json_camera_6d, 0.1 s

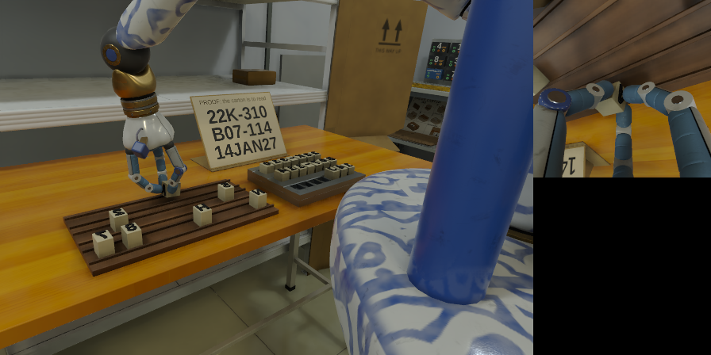R -202 16 675, 9 87 48, -94 -9 34, 16, tips 0 -19 146, 9 5 143, -15 11 146. Base. Camera 315, 5 -93 -37
{"arm": {"position": [-0.202, 0.016, 0.675], "rotation": [-0.342, 0.482, -0.807, -0.936, -0.092, 0.341], "gripper": 0.016, "thumb": [0.000, -0.019, 0.146], "index": [0.009, 0.005, 0.143], "middle": [-0.015, 0.011, 0.146]}, "base": [0.000, 0.000, 0.000]}

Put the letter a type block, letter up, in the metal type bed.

{"arm": {"position": [-0.201, 0.010, 0.673], "rotation": [-0.345, 0.352, -0.870, -0.938, -0.161, 0.307], "gripper": 0.001, "thumb": [0.000, -0.014, 0.144], "index": [0.009, 0.004, 0.143], "middle": [-0.011, 0.005, 0.144]}, "base": [0.000, 0.000, 0.000]}
